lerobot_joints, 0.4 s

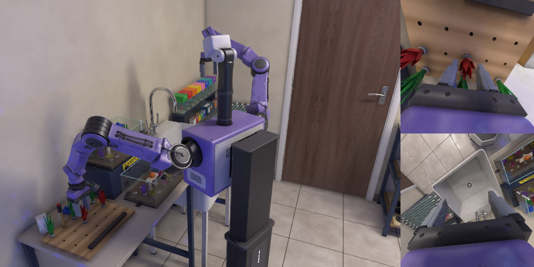R joints 160 37 39 68 77 145 137, 474 -347 538, 0 0 -100, 0 100 0, 94. L joints 141 47 -8 96 -35 -49 34, 449 487 70, -1 0 -100, -38 93 1, 44. Torso joints 786. Base. Camera -699 858 929, 66 -63 -41, -70 -72 -1
{"right_j1.pos": 160.0, "right_j2.pos": 36.8, "right_j3.pos": 38.9, "right_j4.pos": 67.7, "right_j5.pos": 77.4, "right_j6.pos": 145.4, "right_j7.pos": 136.7, "right_grip.pos": 100, "left_j1.pos": 141.2, "left_j2.pos": 47.3, "left_j3.pos": -7.6, "left_j4.pos": 96.3, "left_j5.pos": -34.9, "left_j6.pos": -48.5, "left_j7.pos": 34.5, "left_grip.pos": 47, "t1.pos": 786.0, "forward.pos": 0.0, "left.pos": 0.0, "turn_left.pos": 0.0}

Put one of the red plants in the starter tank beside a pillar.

{"right_j1.pos": 160.0, "right_j2.pos": 36.8, "right_j3.pos": 38.9, "right_j4.pos": 67.7, "right_j5.pos": 77.4, "right_j6.pos": 145.4, "right_j7.pos": 136.7, "right_grip.pos": 100, "left_j1.pos": 139.4, "left_j2.pos": 47.7, "left_j3.pos": -7.1, "left_j4.pos": 95.8, "left_j5.pos": -35.5, "left_j6.pos": -46.9, "left_j7.pos": 34.0, "left_grip.pos": 47, "t1.pos": 786.0, "forward.pos": 0.0, "left.pos": 0.0, "turn_left.pos": 0.0}
